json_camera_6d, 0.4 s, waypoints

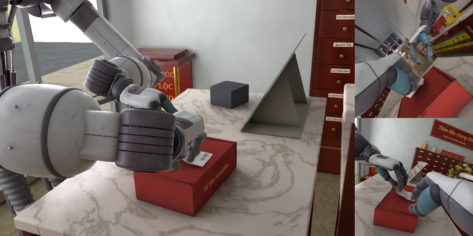R 5 84 743, 1 62 79, 56 -65 51, 13, tips 21 41 154, 30 75 154, 6 74 155. L -12 49 854, 58 80 13, -57 29 77, 0, tips 21 -51 153, 30 -66 154, 6 -65 154. Base. Camera 482, -6 -93 -36
{"right": {"position": [0.005, 0.084, 0.743], "rotation": [-0.825, -0.438, 0.357, 0.565, -0.652, 0.506], "gripper": 0.013, "thumb": [0.021, 0.041, 0.154], "index": [0.030, 0.075, 0.154], "middle": [0.006, 0.074, 0.155]}, "left": {"position": [-0.012, 0.049, 0.854], "rotation": [-0.577, 0.523, -0.628, -0.572, 0.291, 0.767], "gripper": 0.000, "thumb": [0.021, -0.051, 0.153], "index": [0.030, -0.066, 0.154], "middle": [0.006, -0.065, 0.154]}, "base": [0.000, 0.000, 0.000]}

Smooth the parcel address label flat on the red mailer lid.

{"right": {"position": [0.005, 0.084, 0.743], "rotation": [-0.825, -0.438, 0.357, 0.565, -0.652, 0.506], "gripper": 0.013, "thumb": [0.021, 0.041, 0.154], "index": [0.030, 0.075, 0.154], "middle": [0.006, 0.074, 0.155]}, "left": {"position": [-0.011, 0.049, 0.855], "rotation": [-0.575, 0.523, -0.629, -0.569, 0.297, 0.767], "gripper": 0.000, "thumb": [0.023, -0.059, 0.150], "index": [0.029, -0.059, 0.152], "middle": [0.006, -0.063, 0.153]}, "base": [0.000, 0.000, 0.000]}
